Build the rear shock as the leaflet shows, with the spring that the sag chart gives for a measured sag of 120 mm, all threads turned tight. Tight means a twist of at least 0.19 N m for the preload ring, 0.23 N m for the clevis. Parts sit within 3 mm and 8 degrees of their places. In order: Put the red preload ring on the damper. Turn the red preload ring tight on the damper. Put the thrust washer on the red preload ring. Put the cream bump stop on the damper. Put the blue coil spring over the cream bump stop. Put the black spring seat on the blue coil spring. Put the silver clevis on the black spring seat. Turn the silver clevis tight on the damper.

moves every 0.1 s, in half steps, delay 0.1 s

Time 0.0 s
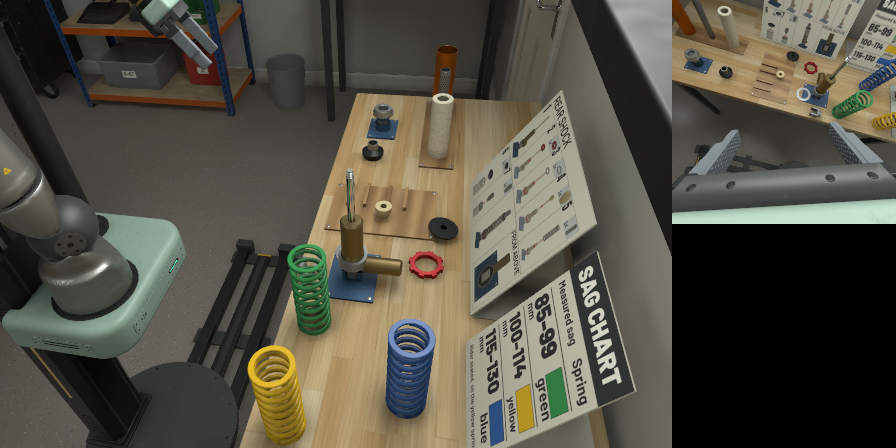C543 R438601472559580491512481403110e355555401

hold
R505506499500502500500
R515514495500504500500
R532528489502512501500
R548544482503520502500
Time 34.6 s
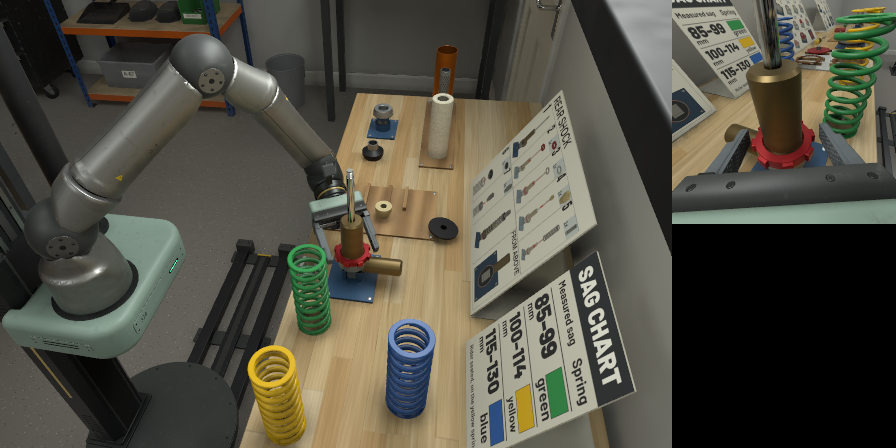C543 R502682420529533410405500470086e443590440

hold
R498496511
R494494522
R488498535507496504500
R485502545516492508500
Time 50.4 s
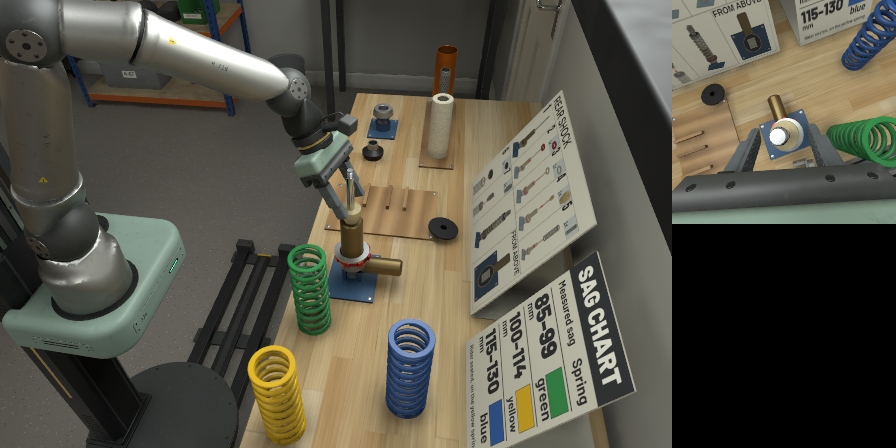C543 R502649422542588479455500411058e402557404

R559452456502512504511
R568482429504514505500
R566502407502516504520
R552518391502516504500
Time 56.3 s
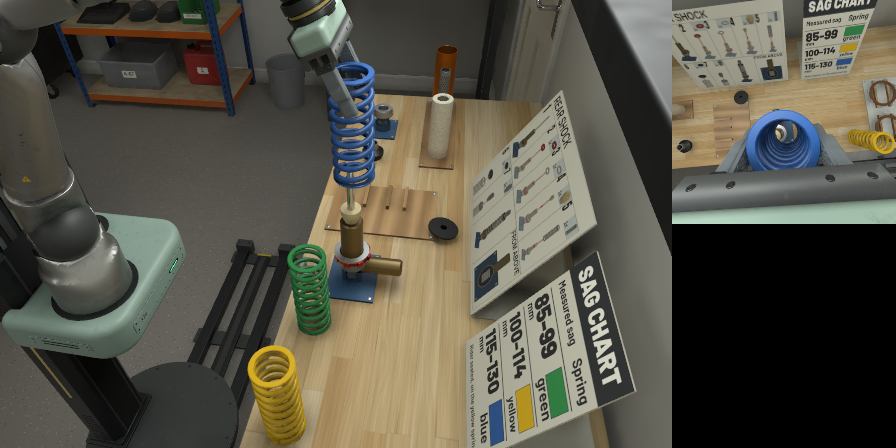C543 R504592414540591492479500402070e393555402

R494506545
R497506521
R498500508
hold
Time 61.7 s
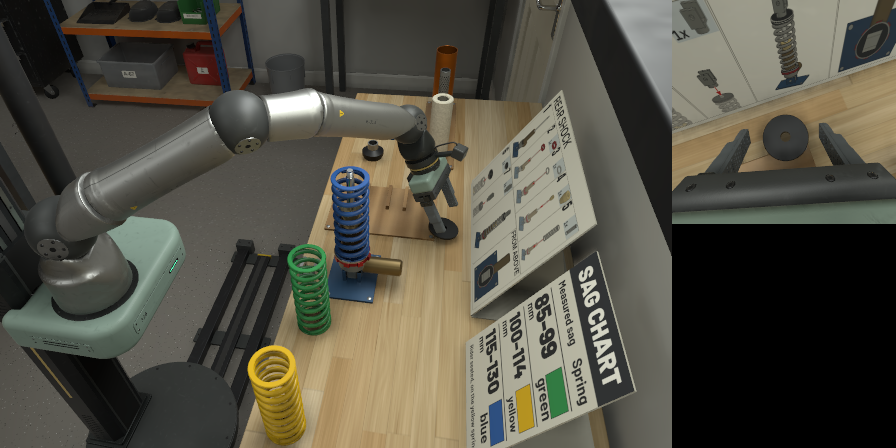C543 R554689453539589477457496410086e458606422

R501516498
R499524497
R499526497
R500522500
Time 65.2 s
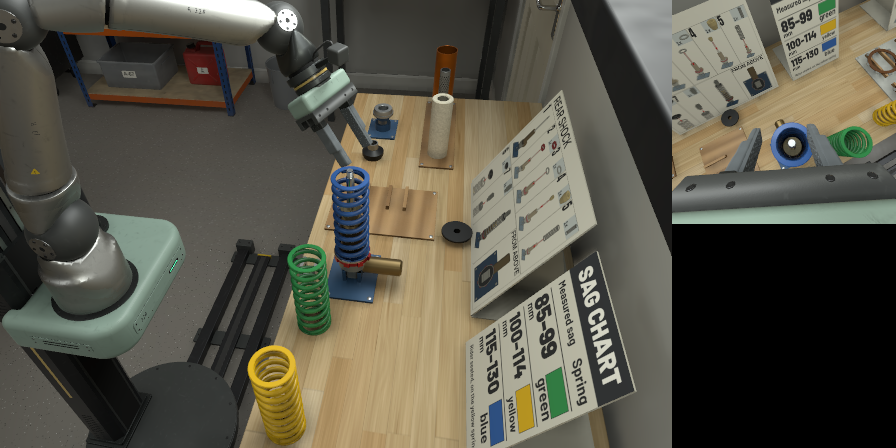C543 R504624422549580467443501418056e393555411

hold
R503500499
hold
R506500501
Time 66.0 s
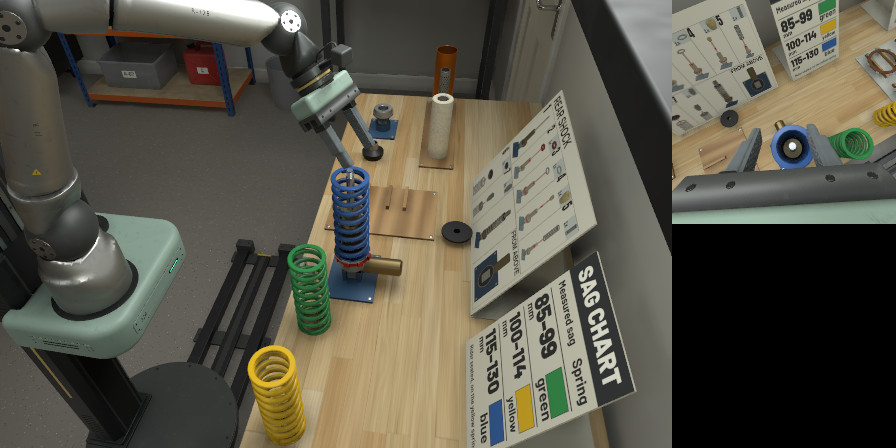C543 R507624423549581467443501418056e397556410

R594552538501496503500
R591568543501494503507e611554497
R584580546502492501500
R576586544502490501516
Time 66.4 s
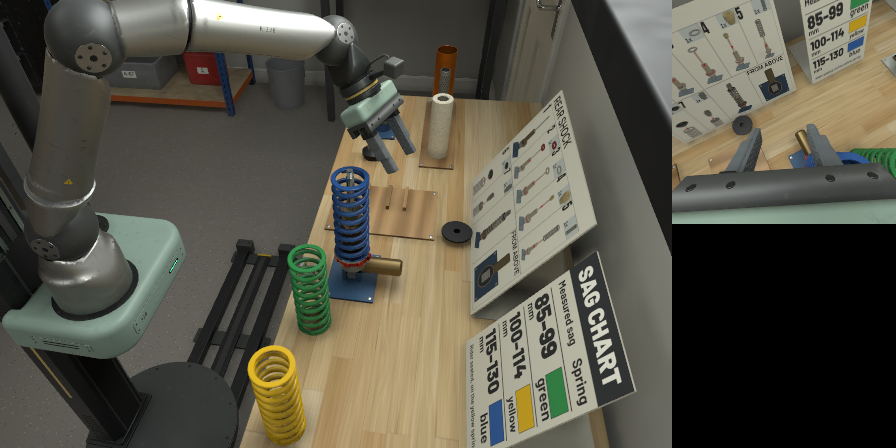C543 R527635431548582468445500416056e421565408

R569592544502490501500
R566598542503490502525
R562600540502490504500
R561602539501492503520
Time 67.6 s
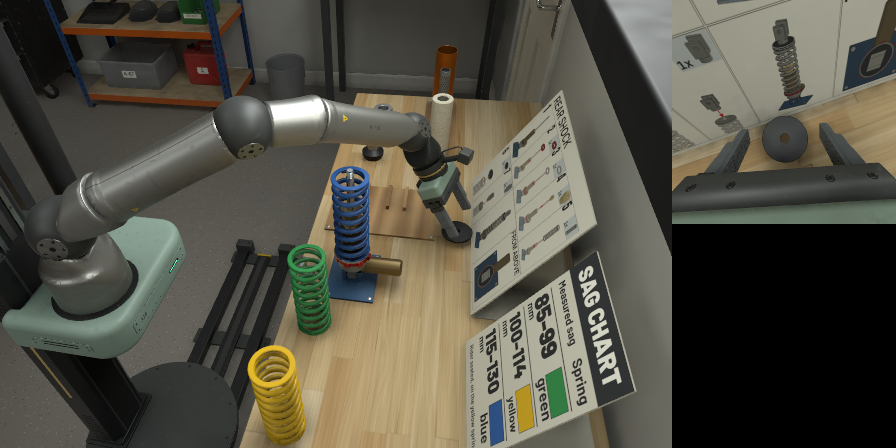C543 R561689450548585477456500410086e459608422

hold
hold
R500508500
R500516500
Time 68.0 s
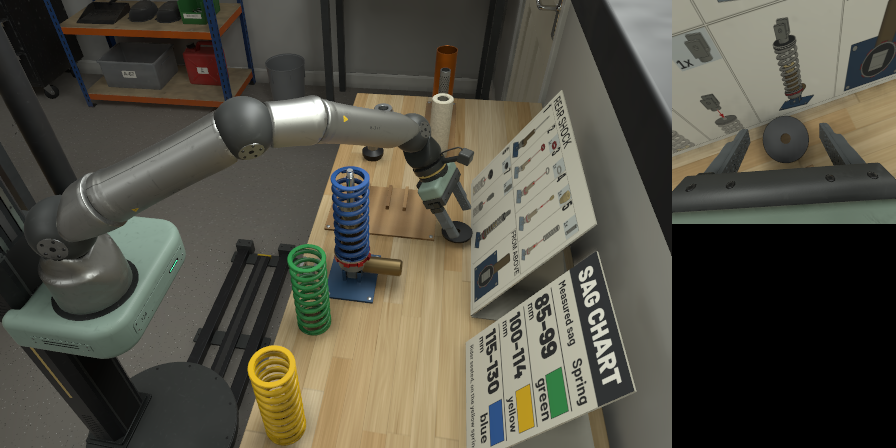C543 R561690450548585477456500410086e459608422

R500524500
R501526498
R501522498
R500512500
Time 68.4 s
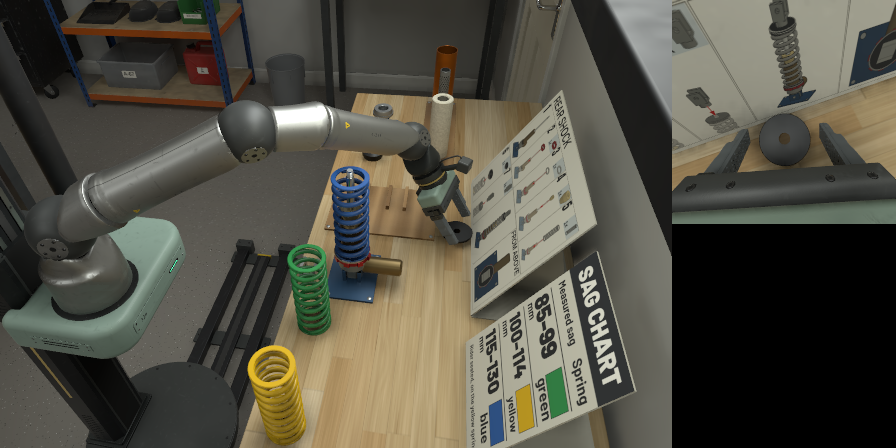C543 R561695450548585477456500410086e460610422

R500506500
hold
hold
hold
R499500502500500500497
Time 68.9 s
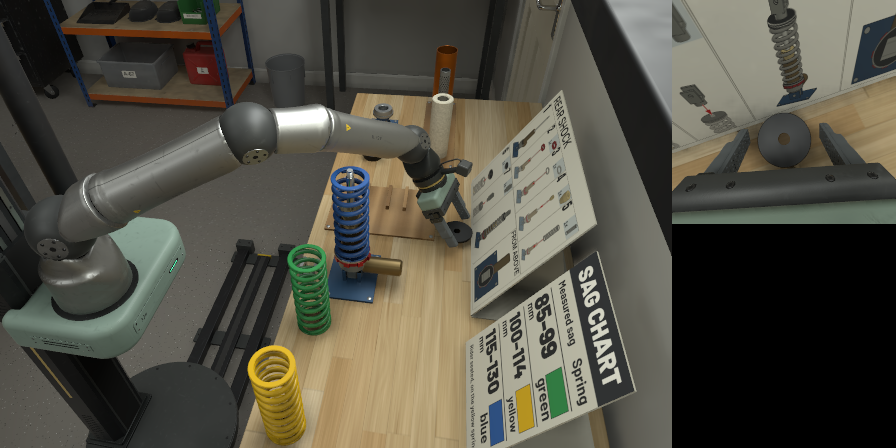C543 R561696450548585477456500410086e461611423

R499502502500500500469
hold
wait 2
R500500500
R497490498e499496490
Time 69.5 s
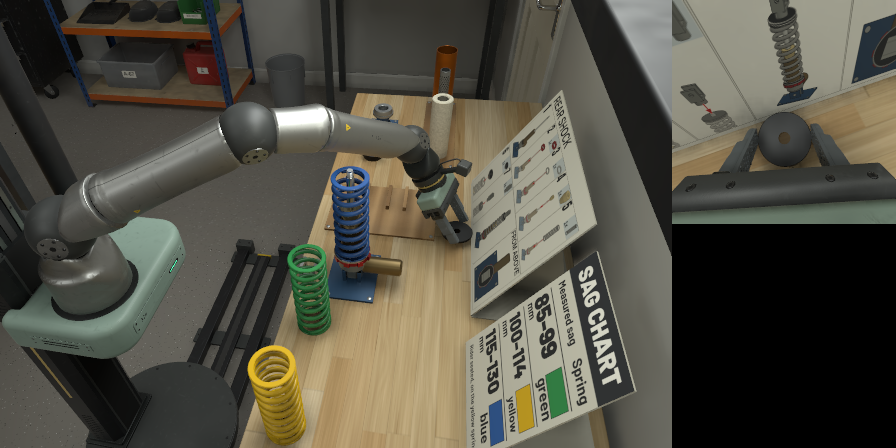C543 R561696450548585477456500410065e460611423

R493474496
R485448491
R477424488
R465406484
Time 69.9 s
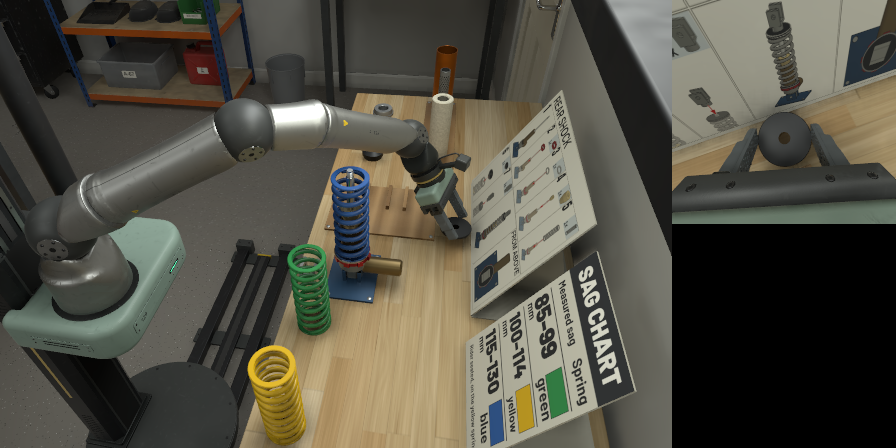C543 R559690449548584477456500410065e459607420

R458396481499502502500
R453394477
R452396476502502501500
R447398472502504501500
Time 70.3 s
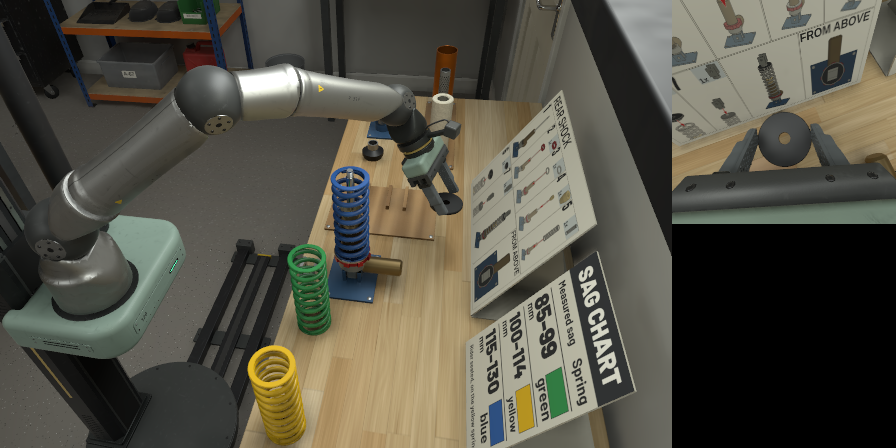C543 R551668445548585476456500410065e449590415

R442400472499504502500
R439404470499506502500
R434408467500506500500
R428412464500506500500
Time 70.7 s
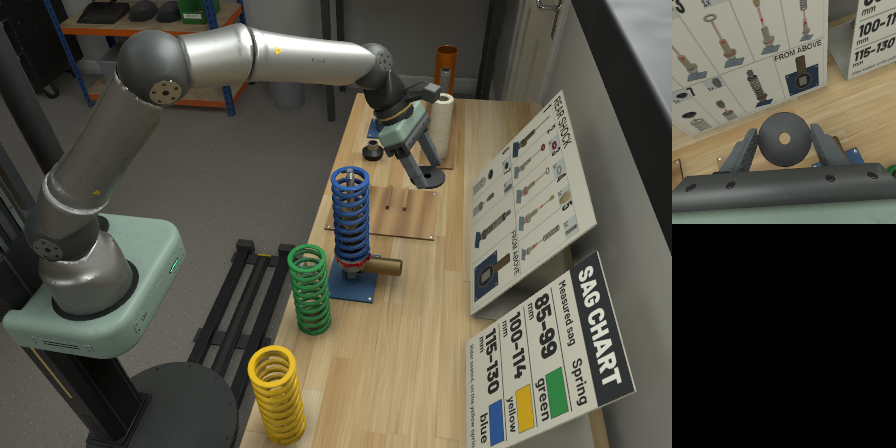C543 R538646439547585475453500412065e434575410

R422418462499508502500
R417428459501508503500
R412440456500508500500
R414464457500508500500
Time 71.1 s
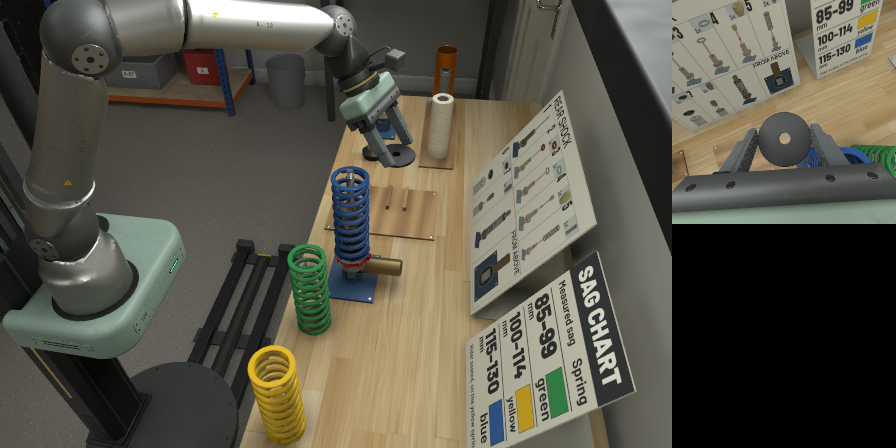C543 R521629431546585473448500414065e414562407

R422486462499508502500
R445500471499506502500
R466504482
R486504492
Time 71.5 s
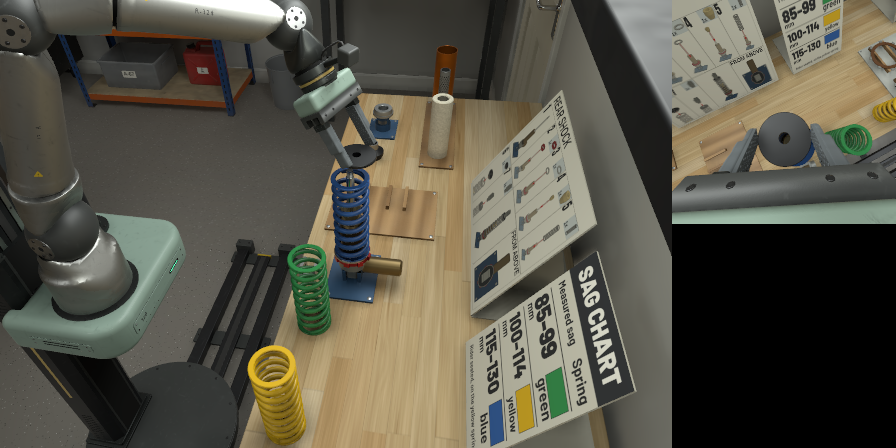C543 R504624423545584470444500417065e396555409

R495500497
hold
hold
R500508500
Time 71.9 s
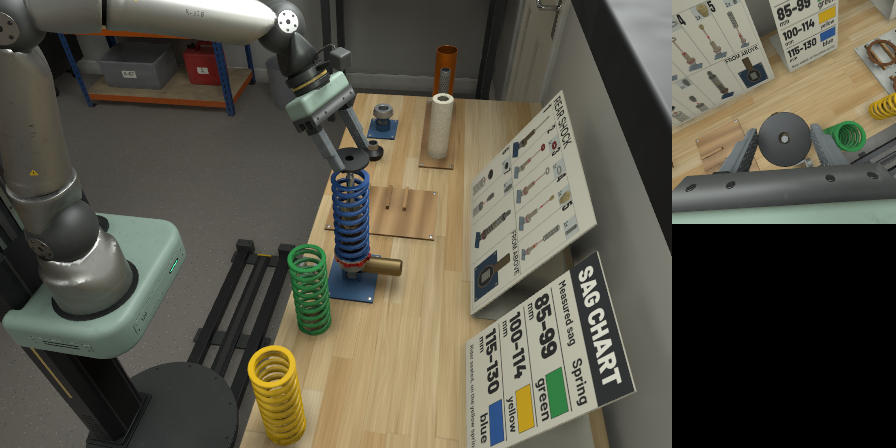C543 R502624422544585470444500417065e393555409

R499518502
R499522502
R500520500
R500522500
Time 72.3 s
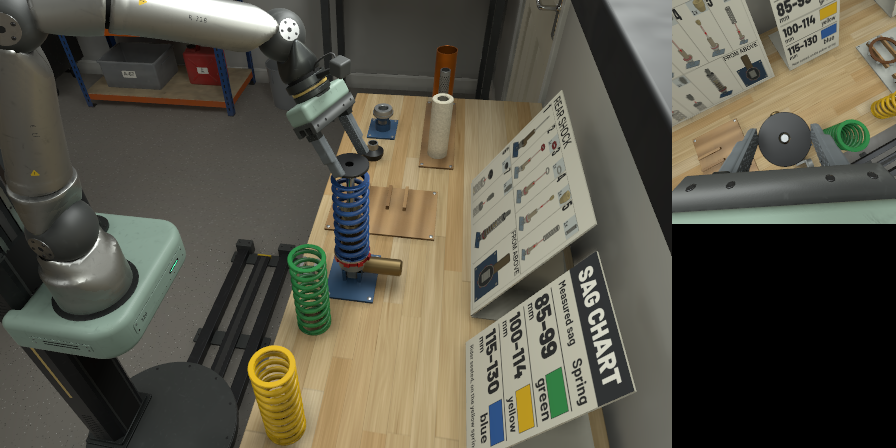C543 R502628422544584470444500417065e394555409

R500520500
R500516500
R500510500
hold
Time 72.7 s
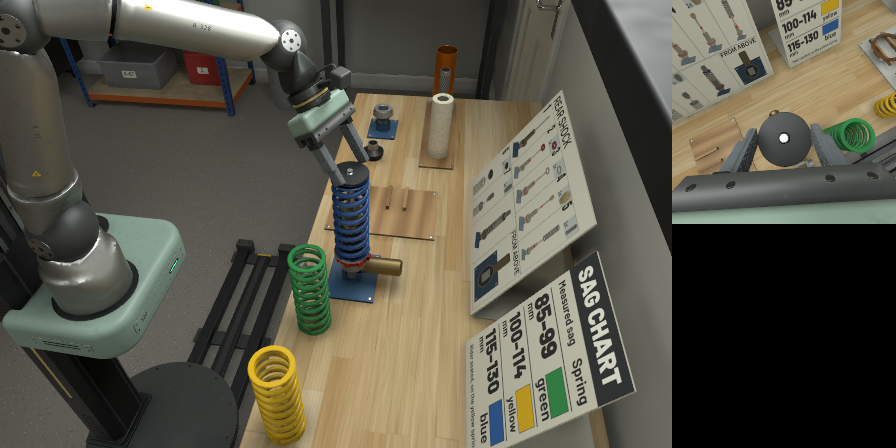C543 R502632422544585470444500417065e395555409

hold
hold
R500500500500500500521
hold
hold
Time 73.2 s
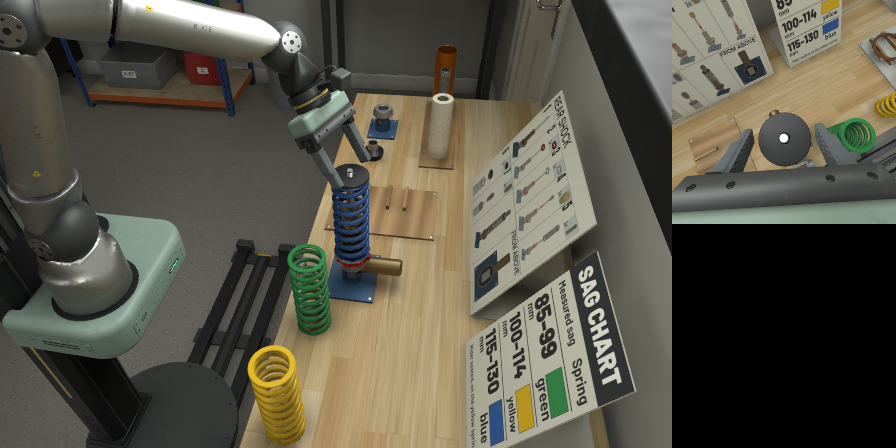C543 R502632422544585470444500417086e396556409

hold
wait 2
R489502507
R477504514502502501500
R460514527504508500500
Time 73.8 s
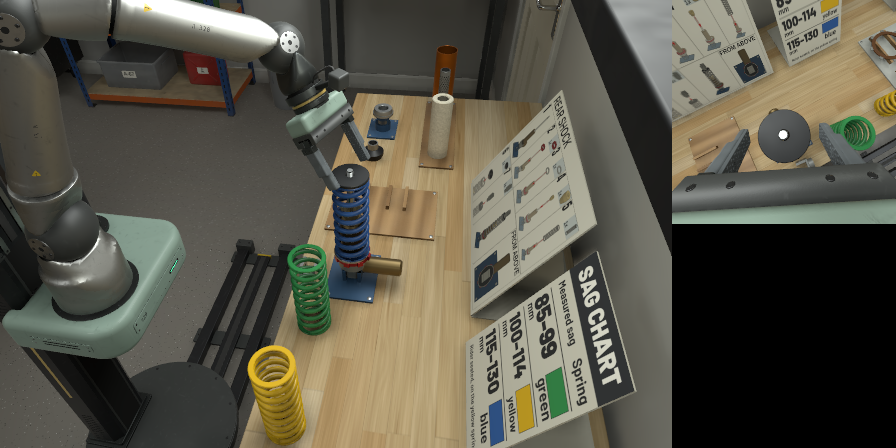C543 R501633423544585470444500417086e395555409

R446532535510518499491
R436556536521538501500
R435578531531558502479
R445590518533570504500
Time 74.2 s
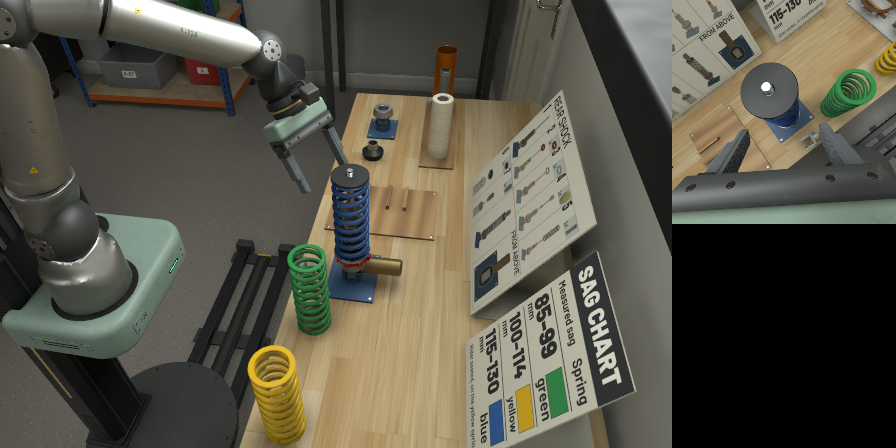C543 R488642430538588471427509432086e391554411

R451594508531574502469
R460600497527574505500e553512485
R465602488525574506496e564516483
R479604480520570505500e572524485
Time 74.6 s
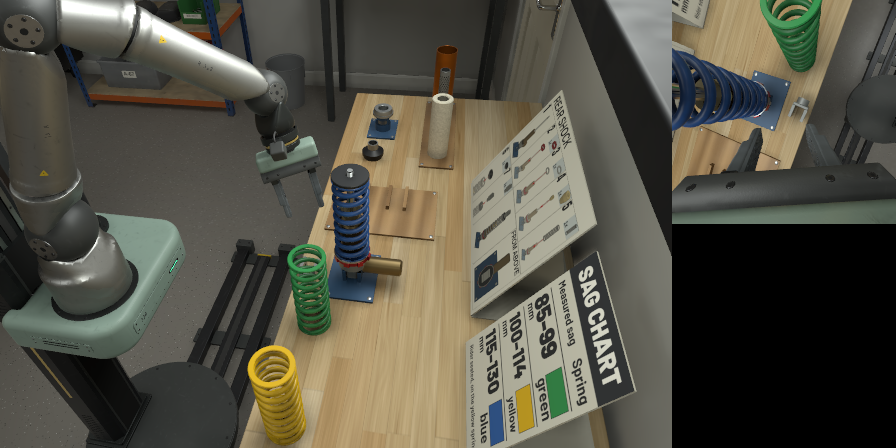C543 R478664431521595476403517485050e399556410

R489602479514560504500e575530487
R499584483510540503500
R504560489505522503500
R505538496502510501500
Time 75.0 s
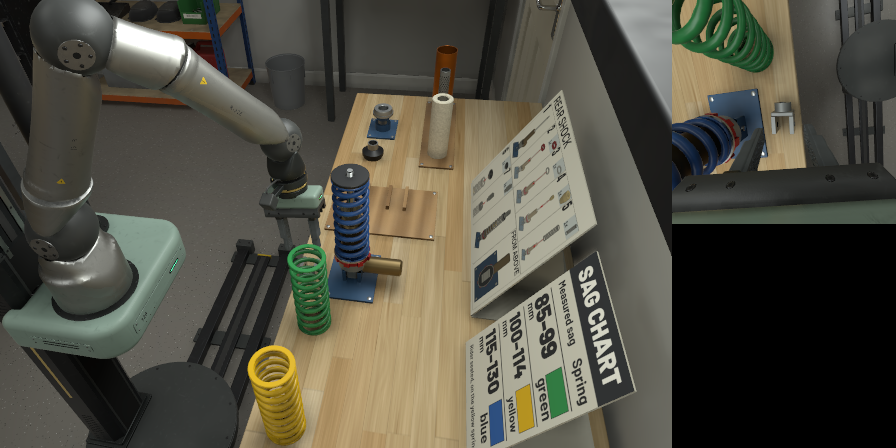C543 R476684427509597479404514524050e415562407

R504520498
R501506498
hold
hold
R500500500
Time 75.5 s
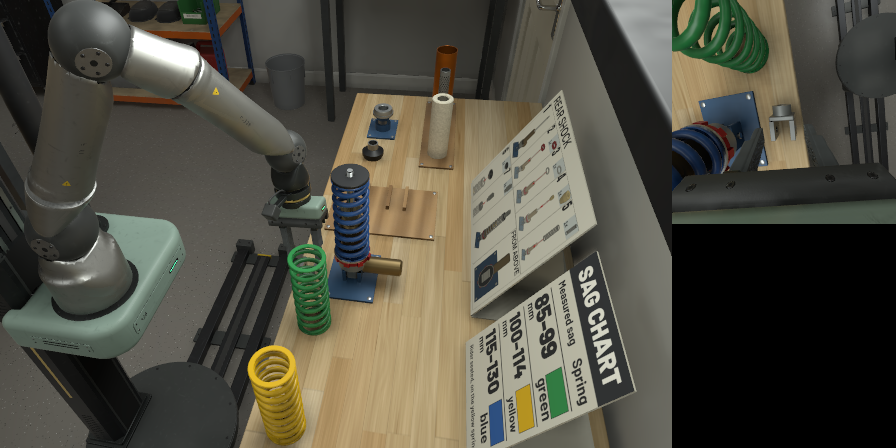C543 R477688426508598479405514527050e419565407

R500502500
R503510499
R503522499
R505534499500498500500
R505538499
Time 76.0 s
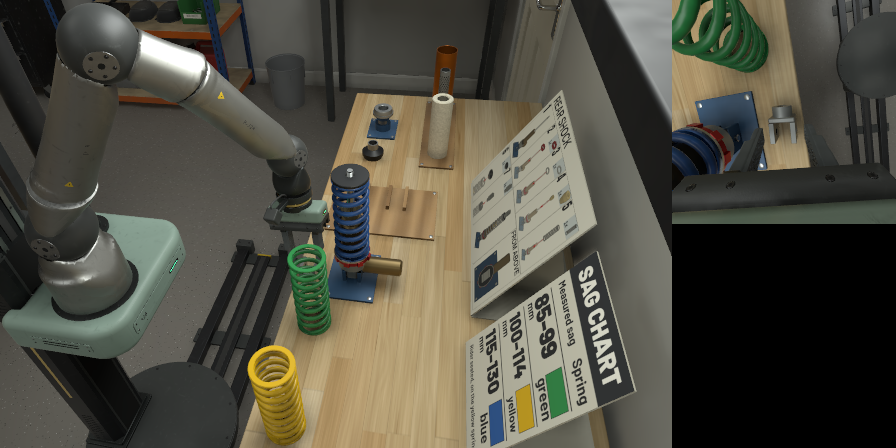C543 R478691426508598479405514527050e421566407

R505532499
R503520499
R500510500
R500502500
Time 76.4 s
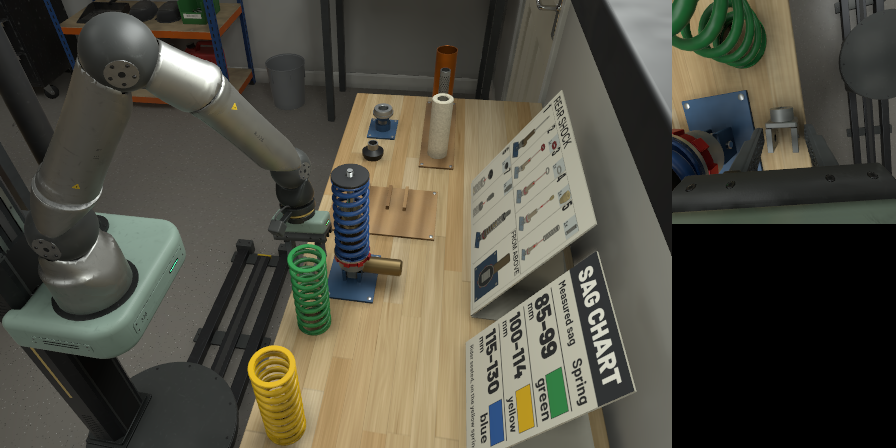C543 R479698426508598480404514526050e427569408

hold
hold
R500500500500500500470
hold
hold
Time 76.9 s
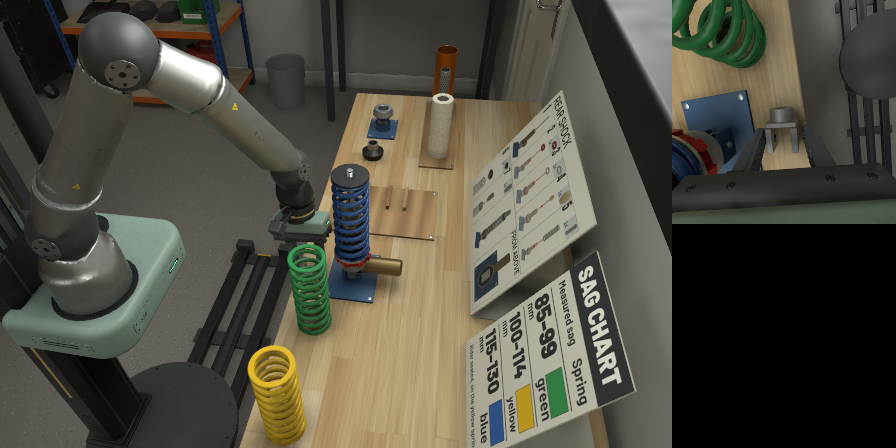C543 R479697426509598480404514526037e427569408

hold
R500500500
R501490503498506496500
R500478504494516491500
R499456509490532482500
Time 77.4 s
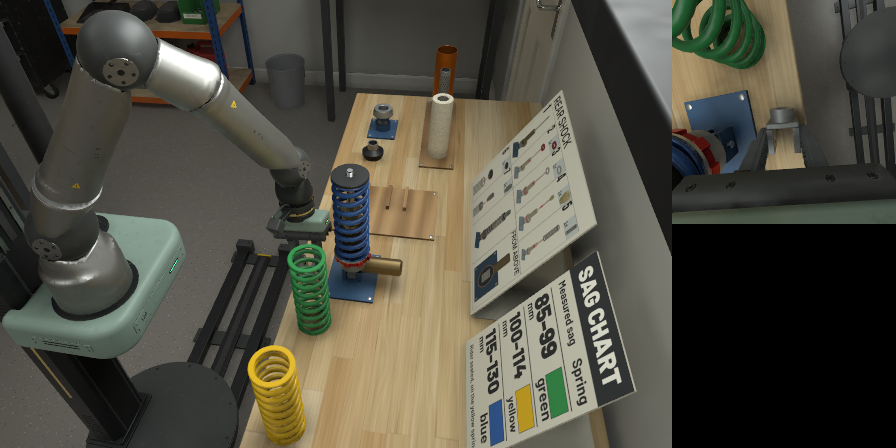C543 R479696426510597478406516529036e426569409

R501438514485546475500
R501422517485554467500
R501414517484558460500
R502408515485560456500
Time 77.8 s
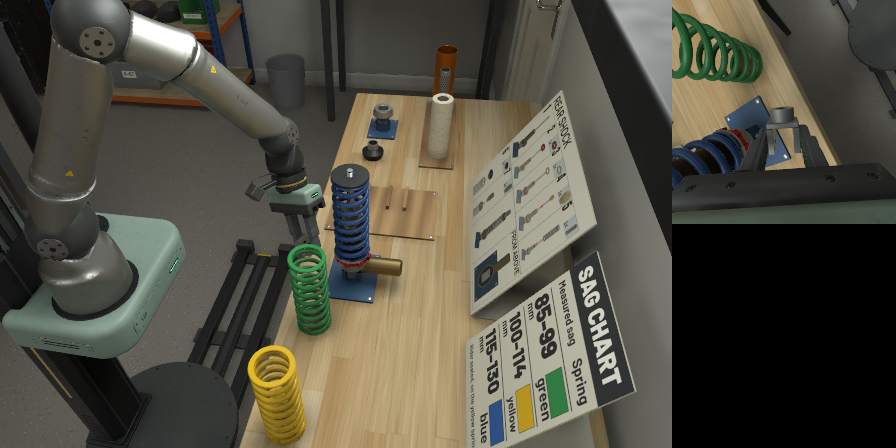C543 R479681429519591463427539557036e416563417

R504408512487560452500
R506408509489556449500
R508406510491554445500
R509408508492552444500
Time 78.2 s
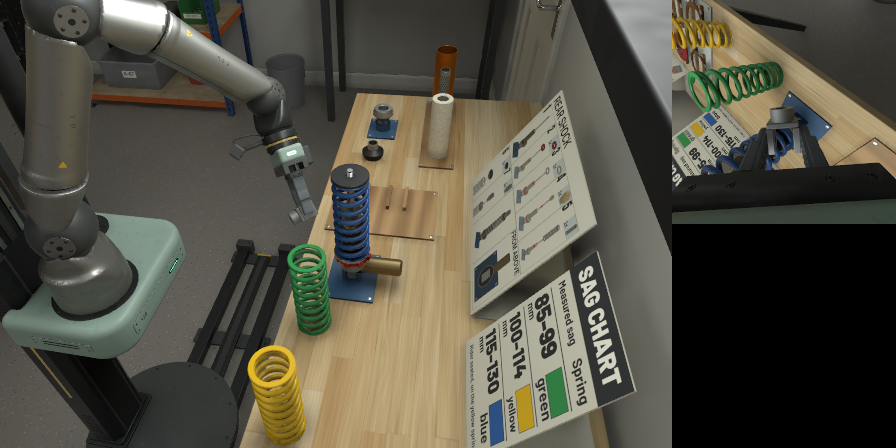C543 R480661432531577444477563574036e406559423

R512408503494548440500
R516408500496544437500
R518410497497540435500
R525414494498536433500
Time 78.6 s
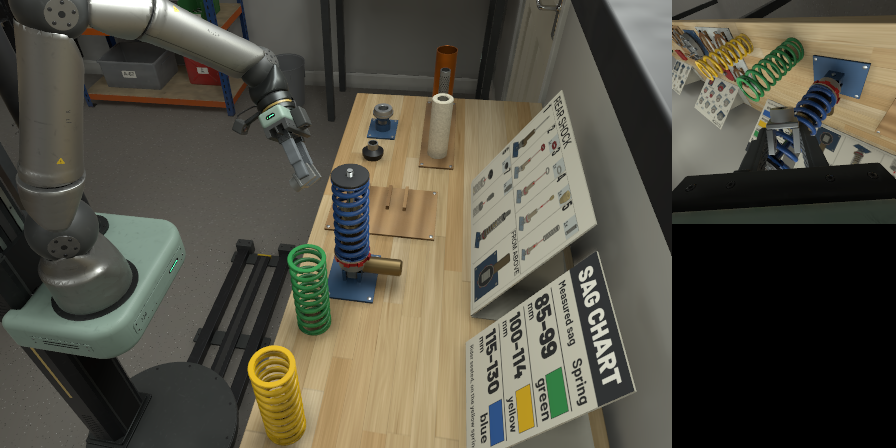C543 R483640433539558428535563570036e401558425

R530418490500534430500
R536426482501530428500
R543438475501524428500
R554460465500518434500
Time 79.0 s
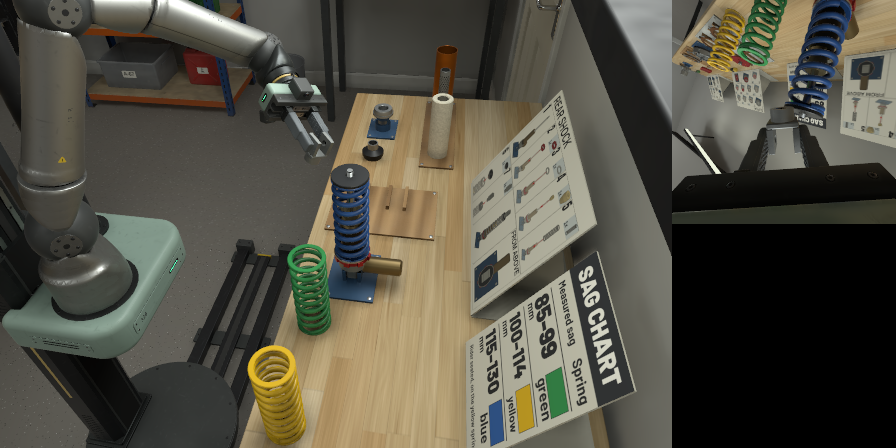C543 R490622430545535418577531556036e401558427

R559484461501512444500
R547502468501506463500
R530508478500502481500
R513506489500500493500
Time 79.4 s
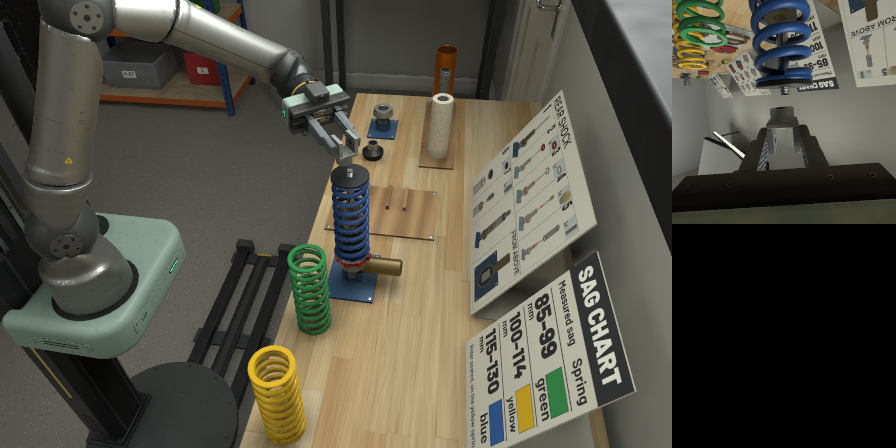C543 R501619422548519414587502549036e408561430

hold
hold
hold
R501508498
